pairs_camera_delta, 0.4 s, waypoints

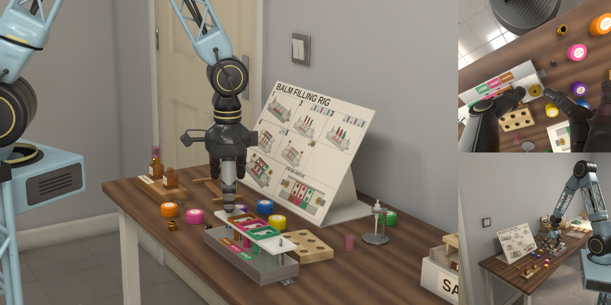R -1 100 1540, 1 95 30, -2 -30 95, 34, tips 0 -29 175, 30 123 158, 0 27 178, -30 123 158. Base. Camera 1452, 0 -96 -30

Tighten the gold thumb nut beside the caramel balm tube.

position x=+1 y=+0 z=+1 rotation rx=-0.3 ry=-44.3 rz=-13.7 grip=-1 thumb thumb_x=+0 thumb_y=+0 thumb_z=+0 index index_x=+0 index_y=+1 index_z=-1 middle middle_x=+0 middle_y=-1 middle_z=+0 ring ring_x=+0 ring_y=+1 ring_z=-1 | base forward=+0 left=+0 turn_left=+0.0
